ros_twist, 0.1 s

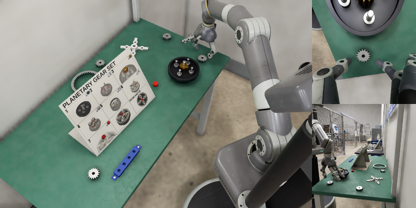R 754 -147 69, 0 0 -100, 95 31 0, 70, tips 0 -48 176, 30 122 159, 0 45 178, -30 123 158. Base. Camera -195 558 1199, 53 -23 -82, -41 -91 -1

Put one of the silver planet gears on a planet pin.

twist: {linear: {x: -0.008, y: 0.002, z: -0.012}, angular: {x: 0.00, y: 0.00, z: 0.00}}
gripper: {position: 0.065}
thumb: {thumb_x: 0.000, thumb_y: 0.050, thumb_z: 0.000}
index: {index_x: 0.000, index_y: 0.000, index_z: 0.000}
middle: {middle_x: 0.000, middle_y: -0.044, middle_z: 0.000}
ring: {ring_x: 0.000, ring_y: 0.000, ring_z: 0.000}
cmd_vel: {linear: {x: 0.000, y: 0.000}, angular: {z: 0.00}}
